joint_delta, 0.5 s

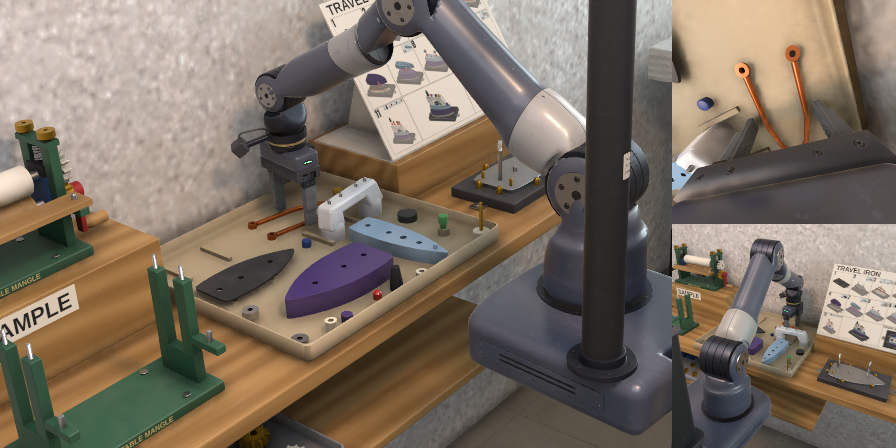R joints -8 57 61 0 63 -76, 627 83 26, 0 -1 -100, 100 -9 0, 82. Torso joints 512. Base. Camera -758 1189 850, 68 -59 -44, -68 -73 -8

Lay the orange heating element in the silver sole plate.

R500505500500496501479 B500500500
